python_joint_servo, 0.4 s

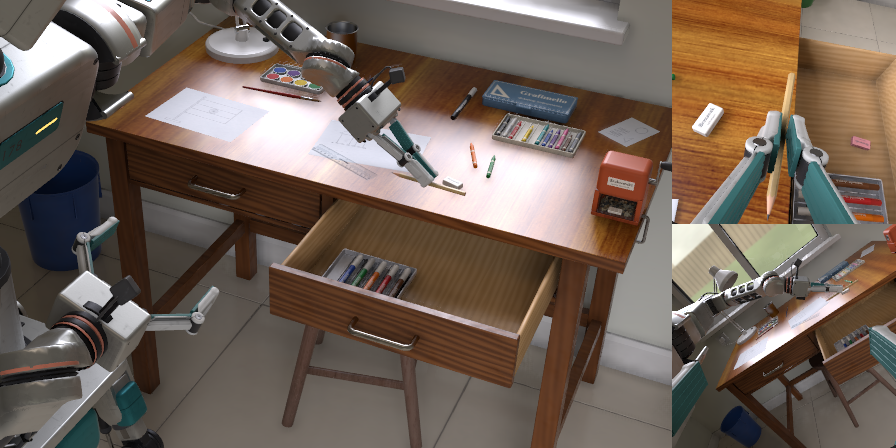R joints 48 28 -6 122 -95 90 -38, 499 -97 1007, -4 100 -7, 91 1 -41, 144. L joints 92 97 -85 119 -133 37 29, 627 545 812, 77 -4 -64, -6 -100 0, 7. Torso joints 145. Camera 1147 -1016 1823, -33 75 -57, 91 42 2
right.servo_j([0.835, 0.495, -0.108, 2.130, -1.657, 1.562, -0.659])
right.gripper.move(0.144)
left.servo_j([1.605, 1.685, -1.491, 2.070, -2.328, 0.645, 0.498])
left.gripper.move(0.007)
torso.move(0.145)

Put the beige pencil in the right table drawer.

left.servo_j([1.625, 1.474, -1.423, 1.955, -2.280, 0.743, 0.379])
